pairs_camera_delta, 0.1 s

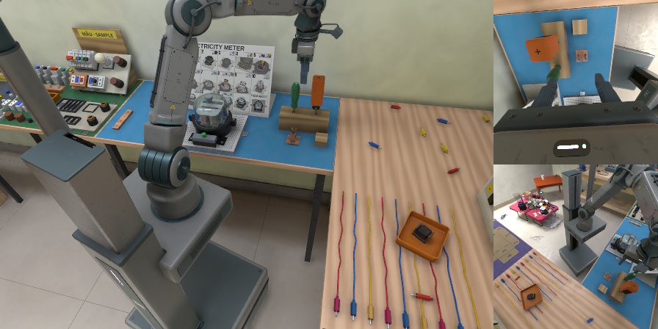R 192 -299 1035, 7 70 71, -22 71 -67, 65. Base. Camera 824, -6 -69 -72

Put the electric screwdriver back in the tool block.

done
